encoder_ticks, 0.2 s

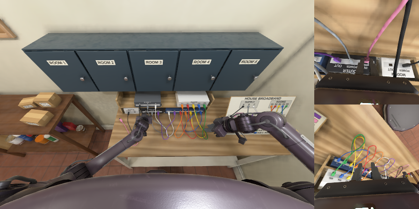R joints -22 64 11 118 -65 -14 57, 404 -310 183, 32 32 -89, -70 72 0, 25. L joints 13 19 -51 82 23 -44 36, 568 90 52, 73 0 -68, -1 100 0, 14. Torso joints 785. Base. Head 0 52. Camera 129 -2 769, 61 0 -79, 0 -100 0
1797,2775,2173,3387,1311,1888,2693,25,2192,2261,1468,2979,2305,1549,2455,14,785,0,0,2048,2047,2639

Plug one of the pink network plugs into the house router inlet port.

1798,2775,2173,3387,1311,1888,2693,25,2200,2251,1484,2967,2281,1546,2461,0,785,0,0,2048,2048,2639
